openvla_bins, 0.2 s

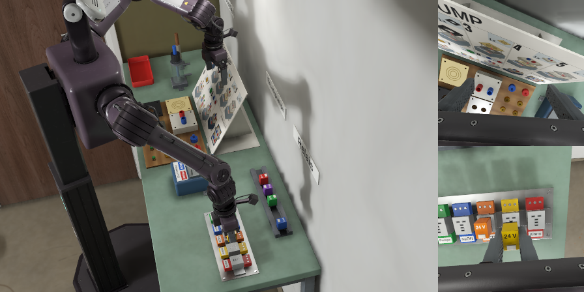R 38 277 1712, 15 72 68, 23 64 -73, 21. L -9 -269 2067, 7 74 67, 48 56 -67, 110. Base. Camera 1451, -7 -74 -67

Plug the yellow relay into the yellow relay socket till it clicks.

129 140 140 128 129 129 0 128 128 128 128 128 128 255 128 128 128
